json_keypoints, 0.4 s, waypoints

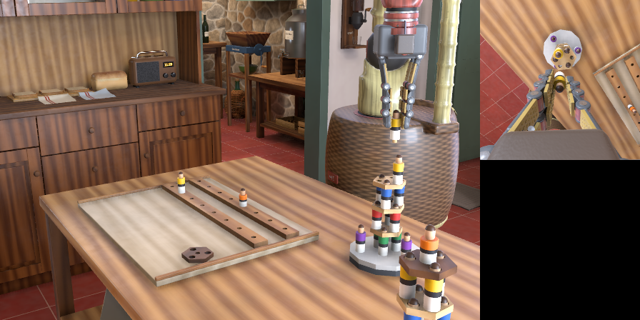R 340 524 300, 0 1 -100, 94 -34 -1, 18. Base. Camera 982 1478 537, -30 -91 -28, -95 32 -2
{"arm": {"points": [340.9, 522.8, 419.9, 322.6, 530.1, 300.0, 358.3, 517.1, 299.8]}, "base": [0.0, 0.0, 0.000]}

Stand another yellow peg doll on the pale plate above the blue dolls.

{"arm": {"points": [340.0, 523.0, 394.3, 330.8, 526.7, 274.3, 350.0, 519.7, 274.4]}, "base": [0.2, 0.1, 0.000]}
